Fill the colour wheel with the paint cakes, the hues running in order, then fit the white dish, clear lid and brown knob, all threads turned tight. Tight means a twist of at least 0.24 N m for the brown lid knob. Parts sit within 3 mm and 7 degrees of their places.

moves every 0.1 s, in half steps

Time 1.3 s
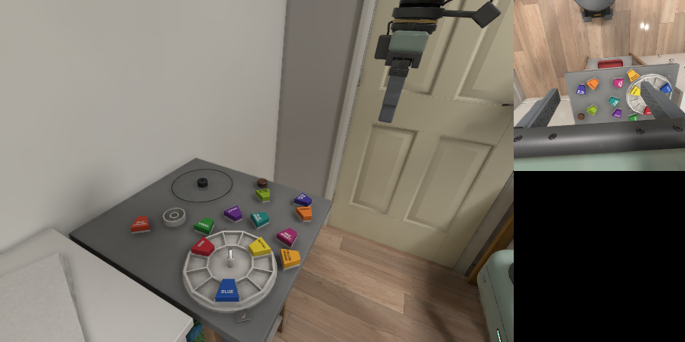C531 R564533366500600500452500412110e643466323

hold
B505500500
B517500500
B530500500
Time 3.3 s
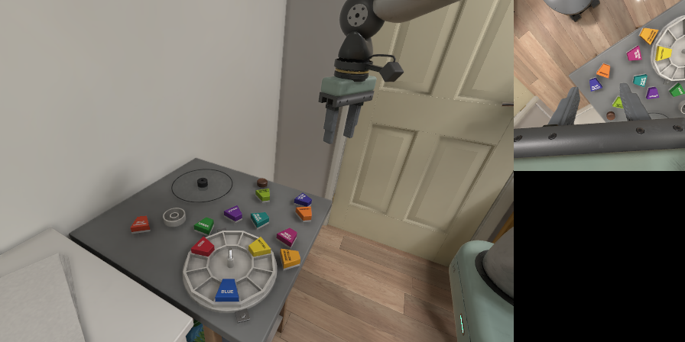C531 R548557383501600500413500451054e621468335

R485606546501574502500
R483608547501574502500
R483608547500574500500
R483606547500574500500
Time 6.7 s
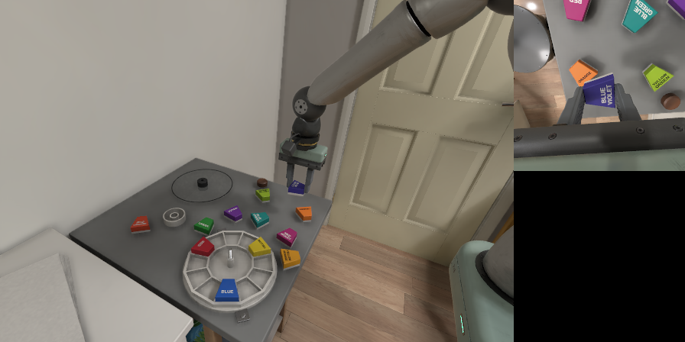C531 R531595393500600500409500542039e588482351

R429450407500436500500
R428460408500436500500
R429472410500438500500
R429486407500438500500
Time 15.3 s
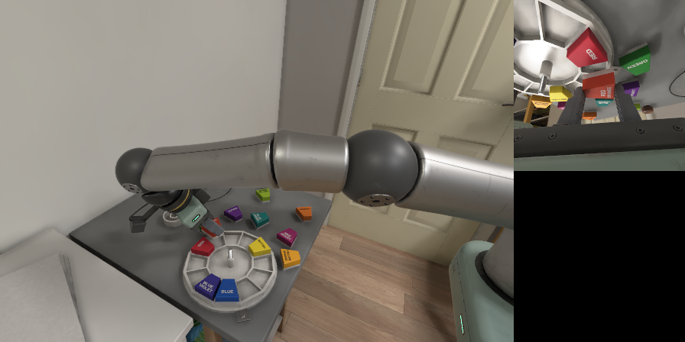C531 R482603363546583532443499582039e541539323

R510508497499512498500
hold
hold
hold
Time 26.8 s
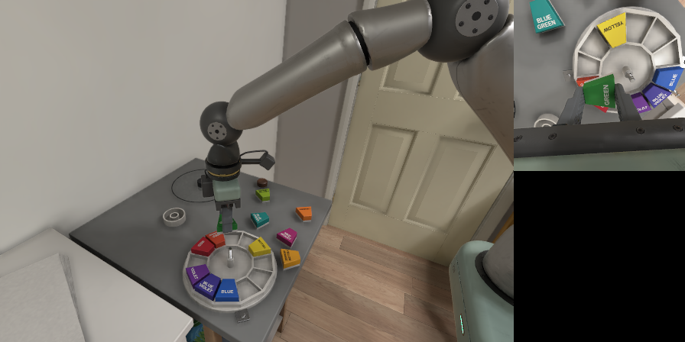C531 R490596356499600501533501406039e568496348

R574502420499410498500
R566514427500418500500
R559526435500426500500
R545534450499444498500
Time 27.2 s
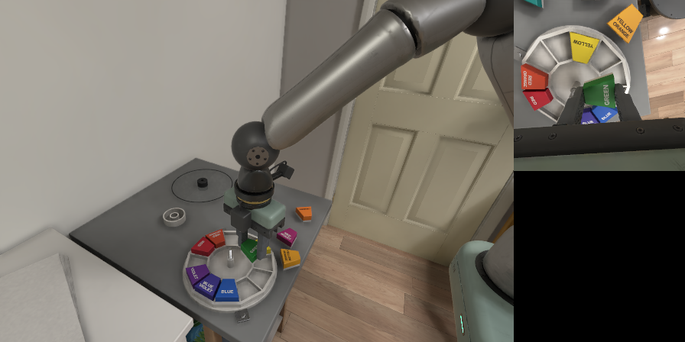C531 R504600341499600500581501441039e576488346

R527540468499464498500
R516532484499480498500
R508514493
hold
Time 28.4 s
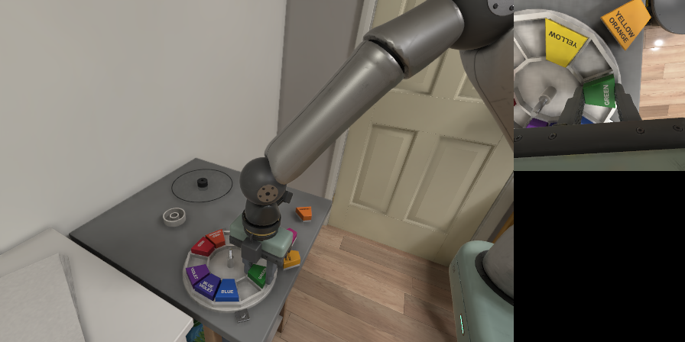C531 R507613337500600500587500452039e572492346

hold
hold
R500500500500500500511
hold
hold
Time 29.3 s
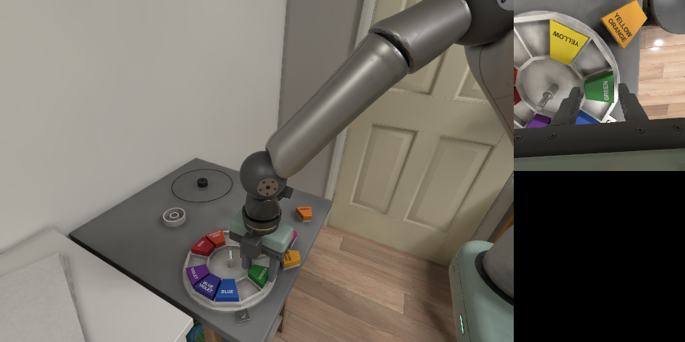C531 R507610337500600500587500451050e573491346

R564468546500438500500
R584488564500420500500
R576514558500426500500
R551522535500448500500
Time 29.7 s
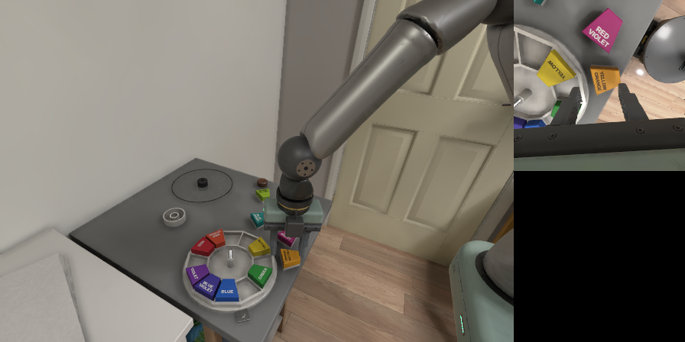C531 R523608350500600500600500505050e585484355

R521512516500476500500
R505502504
hold
hold
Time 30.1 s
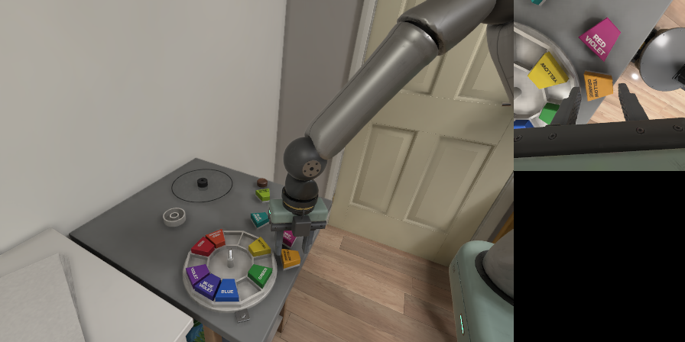C531 R525609351499600500599501511050e587484356

R499500498500502500495
hold
R500500500
hold
R500508500
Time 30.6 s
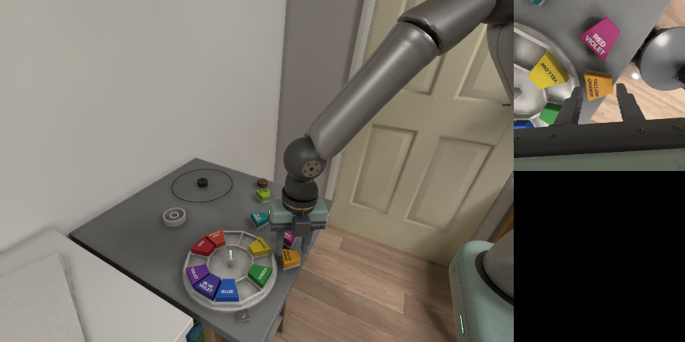C531 R525609351499600500599501510045e587484356

R500522500
R500528500
R500524500
R500514500
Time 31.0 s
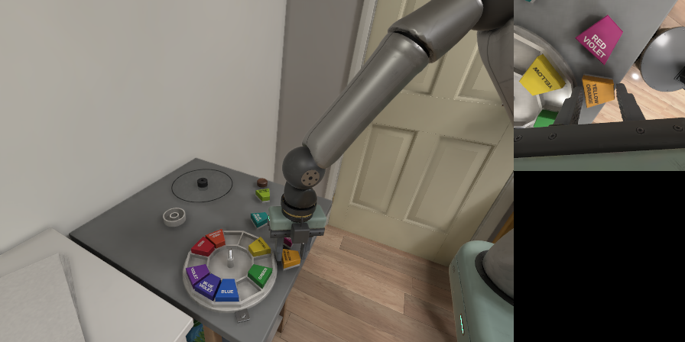C531 R525614351500600500599500510045e583487357

R500506500
hold
hold
R500500500499498498492
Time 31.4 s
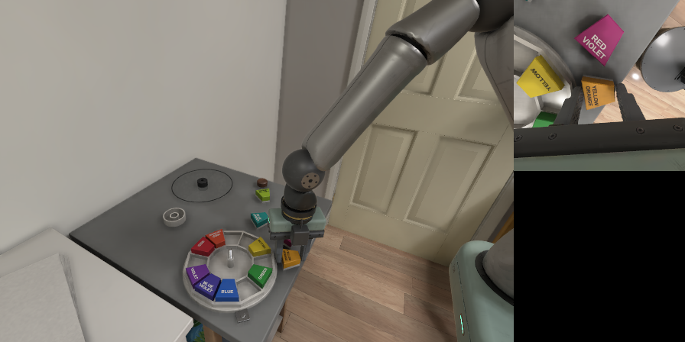C531 R525615351499600500599501510045e583487357

hold
R500500500500500500500
hold
R500496500500500500497
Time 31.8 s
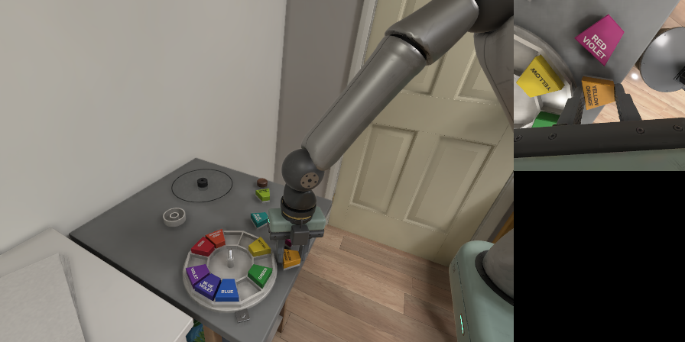C531 R525615351500600500599500511039e583487358

R500478500
R498462501500502500500
R495464503500514500500
R487476505500532500500
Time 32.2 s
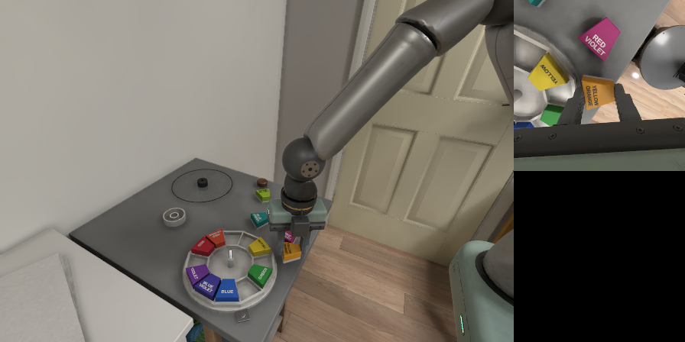C531 R525609351500600500600500509039e586484356

R476482510500558500500
R467484515500578500500
R465486516500588500500
R465488516500590500500
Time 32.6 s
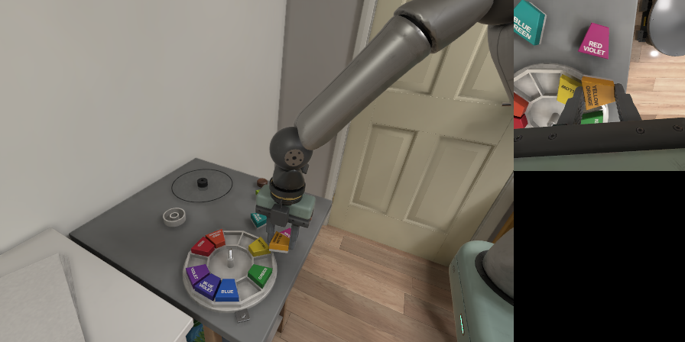C531 R518605354500600500588500453039e584485353

R465490516500588500500
R463494517500588500500
R464496514500590500500
R464498514500590500500
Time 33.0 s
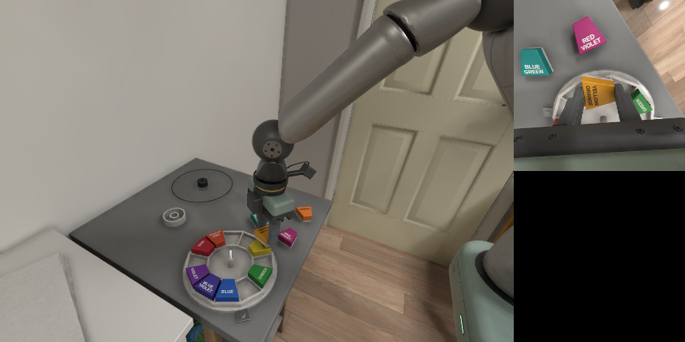C531 R510604357500600500539500408039e579487348

R463500517500588500500
R465504516500586500500
R469504514500578500500
R474506511500566500500
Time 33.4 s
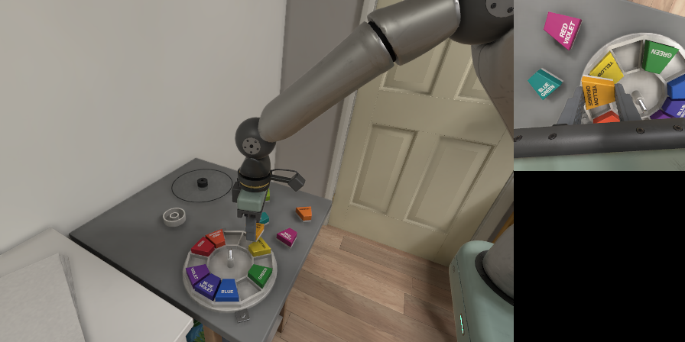C531 R502604361500600500475500403039e573491345

R482508508501546502500
R490508506501528502500
R497504502500514500500
hold
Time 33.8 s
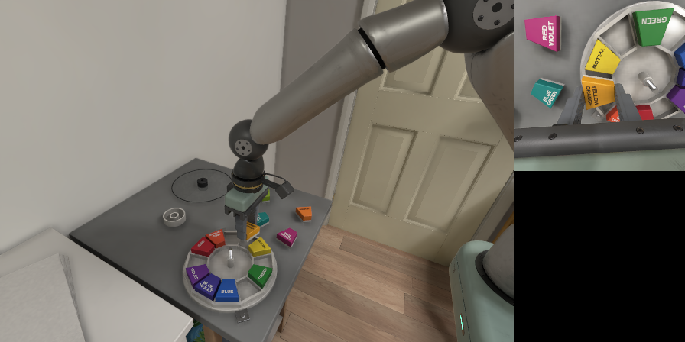C531 R500606362500600500452500412039e570493343

hold
R500512500
R500526500
R500528500
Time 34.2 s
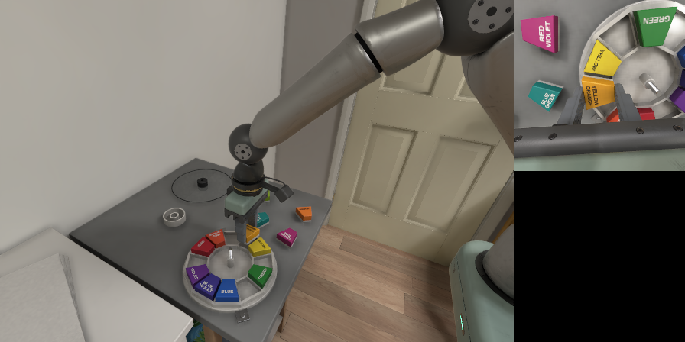C531 R500608362500600500452500412039e569494344

R500522500
R500516500
R500512500
R500506500
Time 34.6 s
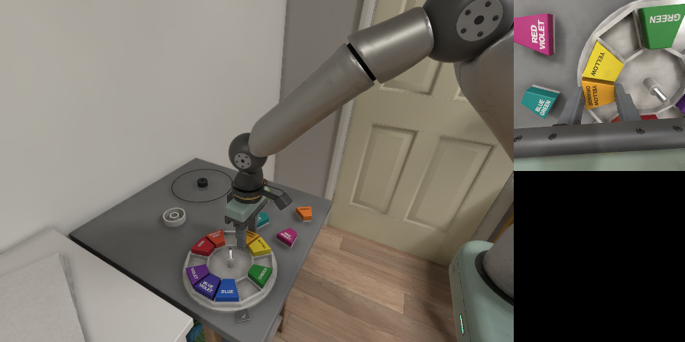C531 R500612362500600500452500412039e567496344

R500502500
hold
hold
R500502500500500500515
hold
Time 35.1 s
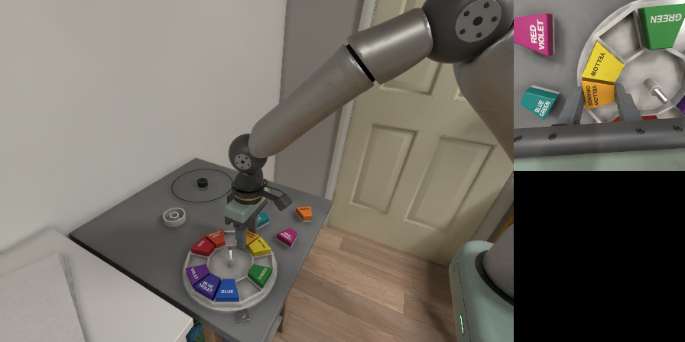C531 R500613362500600500452500412041e567496344

R500500500
hold
R500488500
R500470500
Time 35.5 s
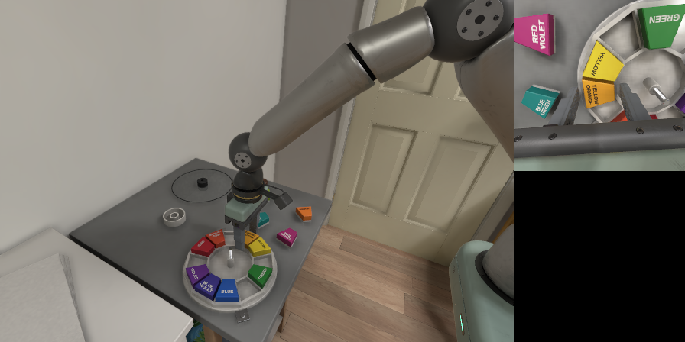C531 R500611362500600500452500412054e567496344

R505462513500512500500
R514468536500530500500
R523482563500552500500
R532498586500574500500
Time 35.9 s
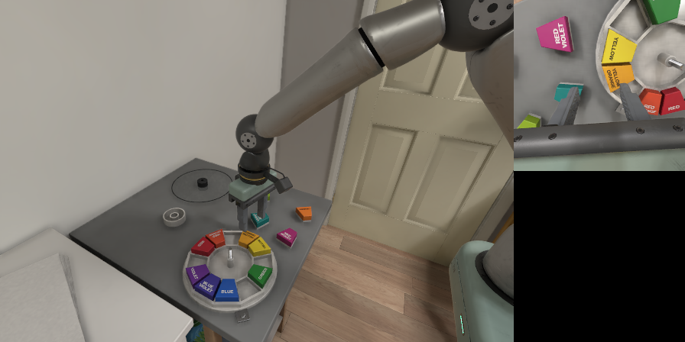C531 R503606370500600500433500425054e571493345

R532510583500574500500
R524520560500552500500
R512520532500528500500
R505510513
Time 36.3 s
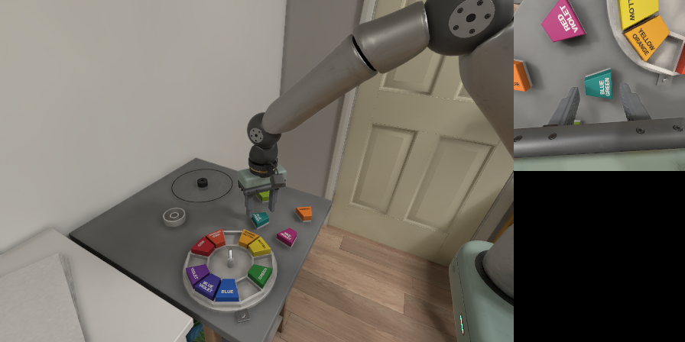C531 R508609383500600500409500459054e570494348

R501502502500502500500
hold
hold
hold
R500514500
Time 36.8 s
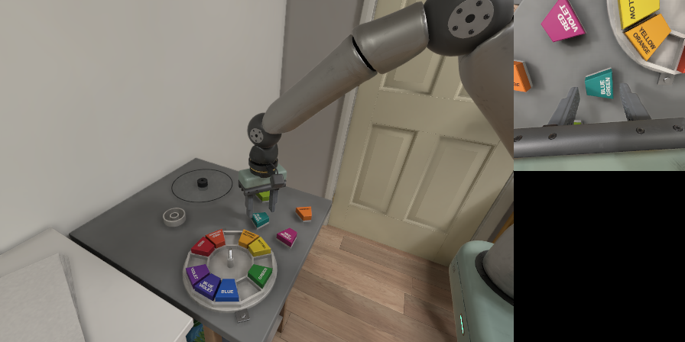C531 R508609383500600500409500460054e570494348

R500528500
R500528500
R500520500
R500512500
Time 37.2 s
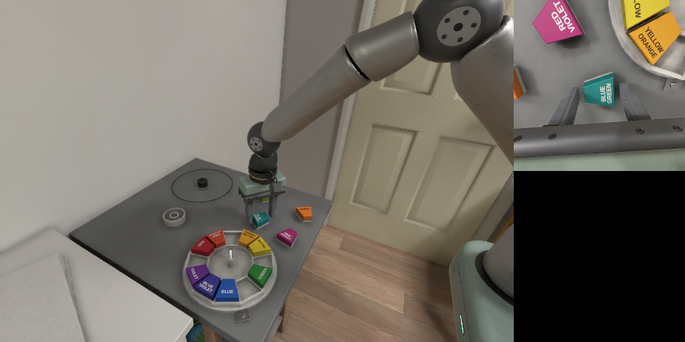C531 R508615383500600500409500459054e568497349

hold
hold
hold
R500498500500500500483
hold
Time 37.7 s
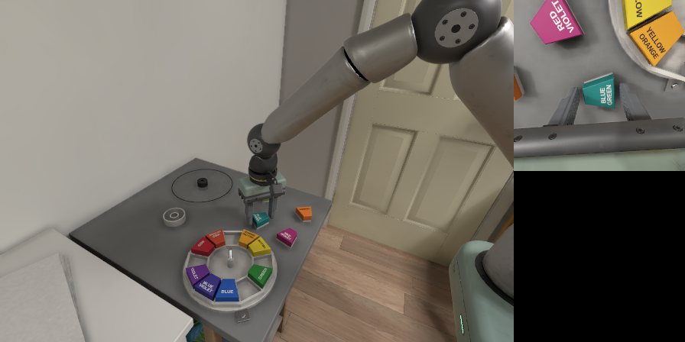C531 R508615383500600500409500459054e568497349

R500500500
R500500500500500500497
R500490500
R500468500
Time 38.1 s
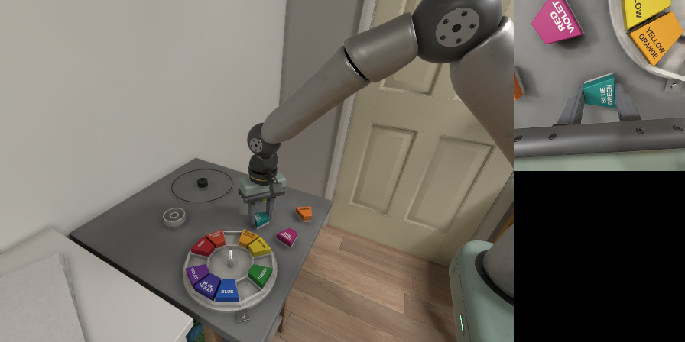C531 R508615383500600500409500459039e568497349

R499458494500494500500
R497464479500480500500
R493472456500460500500
R492476431500436500500
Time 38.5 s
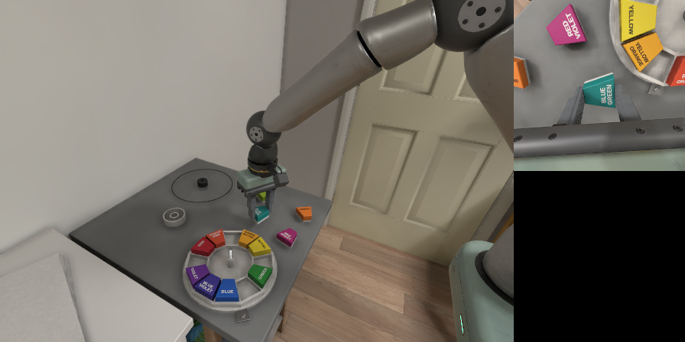C531 R507607380500600500414500450039e572492347

R487478415500422500500
R487482410500418500500
R487488410499418498500
R488492412499418498500
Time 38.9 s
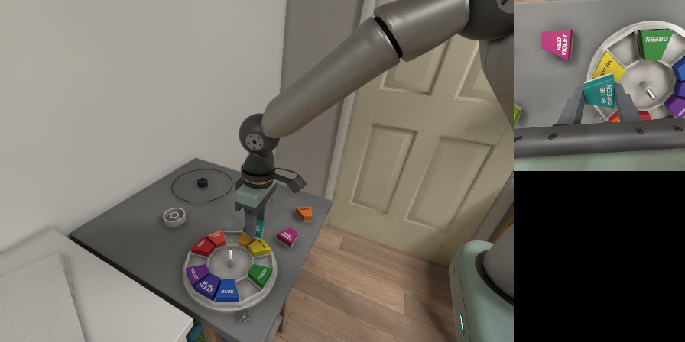C531 R504602359500600500464500407039e574489343

R487496410500418500500
R489502409500418500500
R489506418500424500500
R491510429498434501500
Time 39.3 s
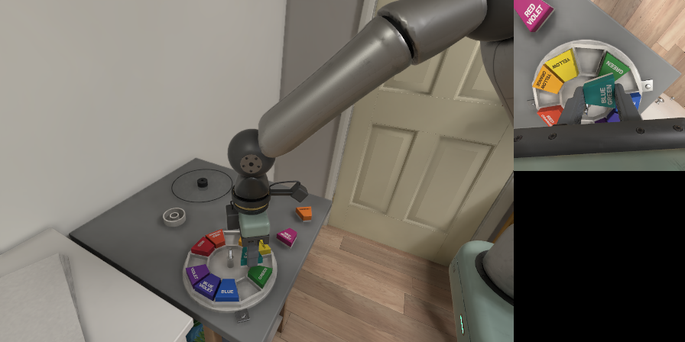C531 R502603340500600500525500403039e573489340

R493512444498448501500
R495516464500466500500
R496512481500482500500
R499506494
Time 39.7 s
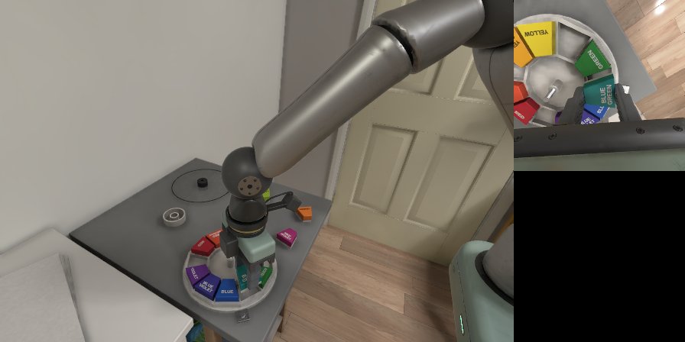C531 R500606331500600500552500414039e571491338

hold
hold
hold
R500512500
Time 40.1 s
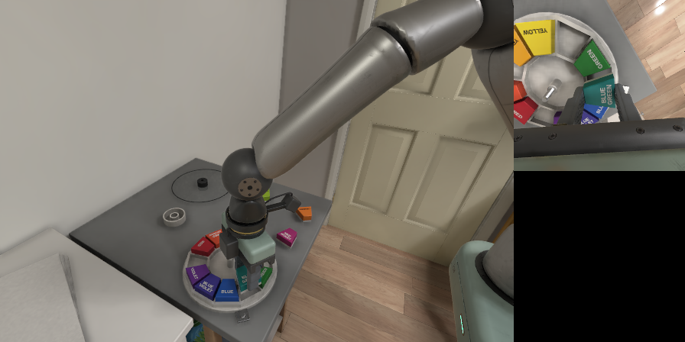C531 R500606331500600500552500414039e571491339

R500526500
R500528500
R501522502
R501518502
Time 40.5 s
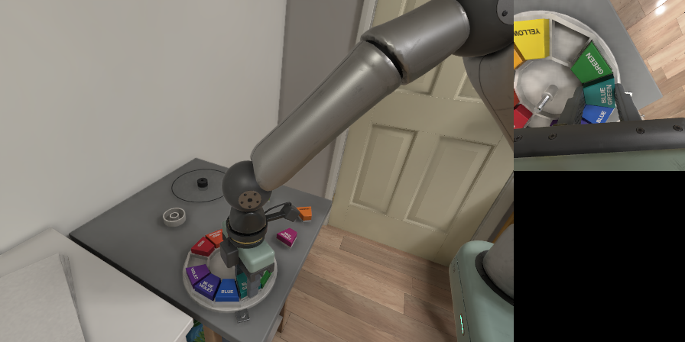C531 R500612331500600500552500414039e568493339

R500514500
hold
hold
R500500500500500500515
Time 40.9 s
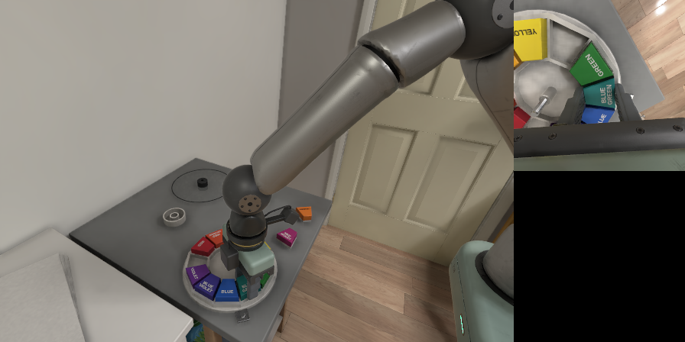C531 R500613331500600500552500414039e568494339

hold
hold
hold
R500498500
R500480500
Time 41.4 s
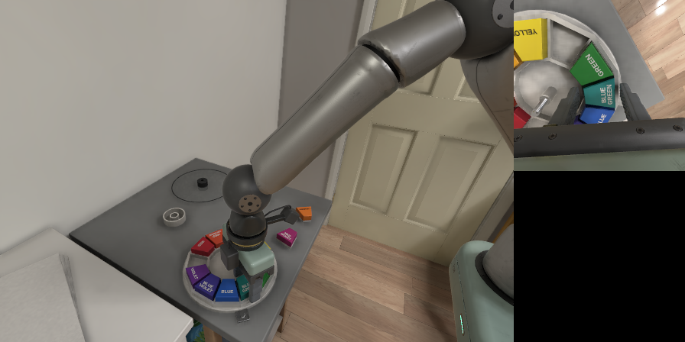C531 R500612331500600500552500414054e568494339

R503462501
R512462516500502500500
R523474535500506500500
R540482565500514500500
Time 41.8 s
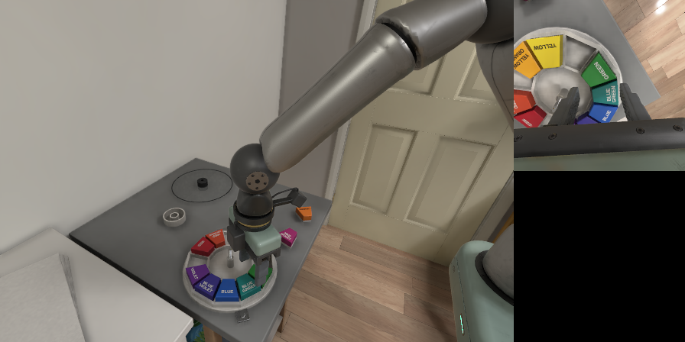C531 R504605336500600500549500413054e573490340

R557484589500518500500
R566488600500518500500
R566494600500520500500
R565498599500520500500
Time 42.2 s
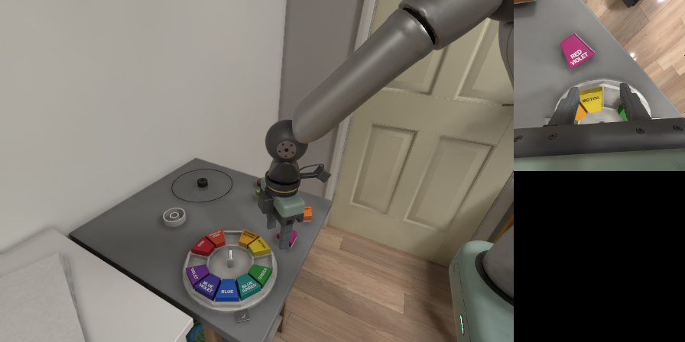C531 R518603358499600500535500406054e583483347

R566504600502520499500
R563508600502520499500
R562512598499520498500
R559516588499518498500
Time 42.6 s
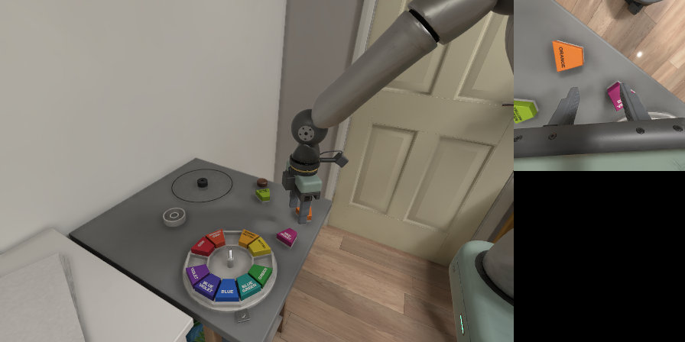C531 R533605380500600500520500402054e590481355

R548518574500514500500
R532518551500510500500
R520518530
R508512514502502499500
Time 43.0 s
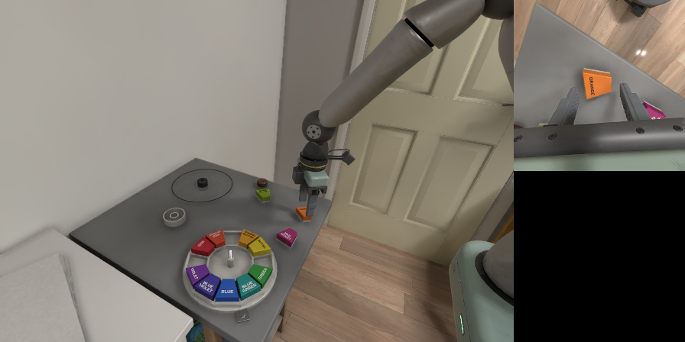C531 R539609390500600500514500401054e592483360

hold
hold
R500514500
R500528500
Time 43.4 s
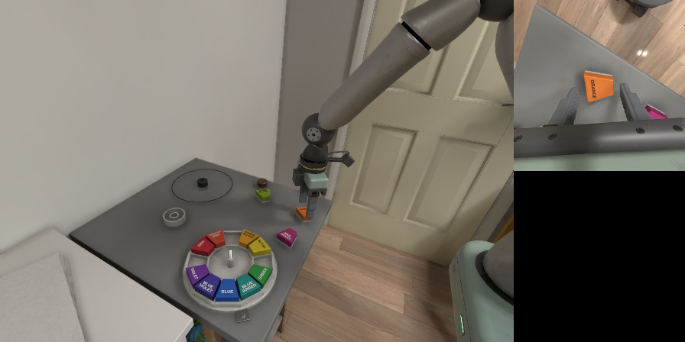C531 R540611390500600500514500401054e591483361

R500528500
R500518500
R500508500
hold
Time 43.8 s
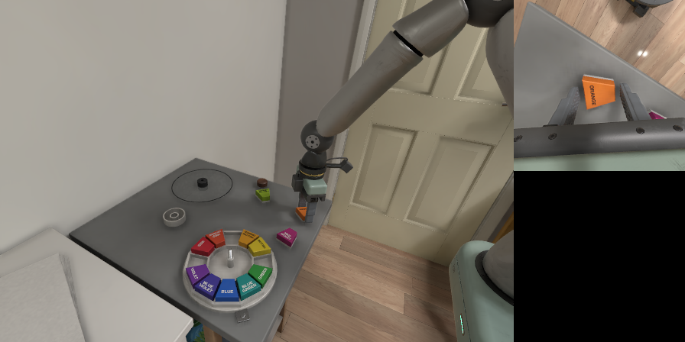C531 R539615390500600500514500401054e589485362

hold
R500500500500500500483
hold
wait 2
R500498500
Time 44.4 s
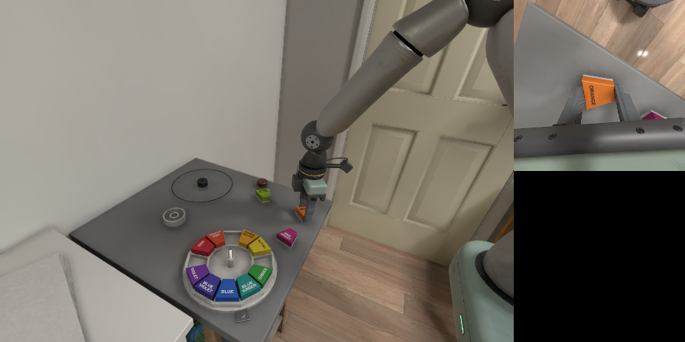C531 R539615390500600500514500401039e589485362

R500480500500500500497
R496460498
R485458490
R466466481500502500500
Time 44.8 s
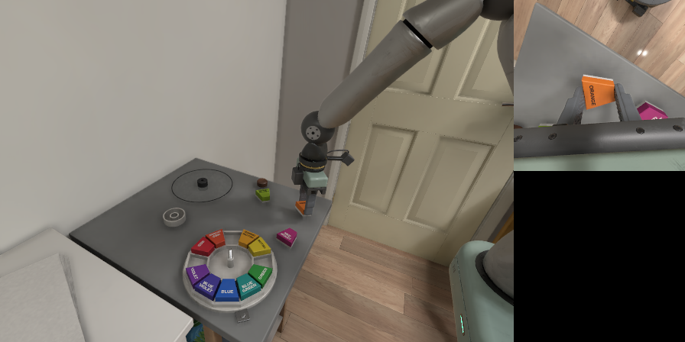C531 R538608389500600500514500401039e592483360

R434472467500506500500
R409474451500506500500
R398482444500506500500
R399488446500508500500
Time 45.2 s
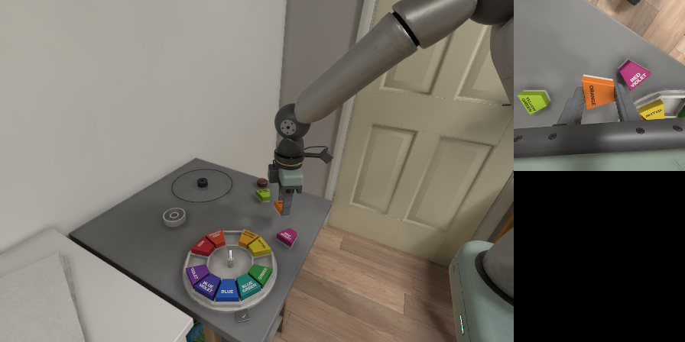C531 R520603380500600500510500400039e584485355

R399494446500508500500
R401500447498506501500
R412506452499506503500
R427512462501506502500
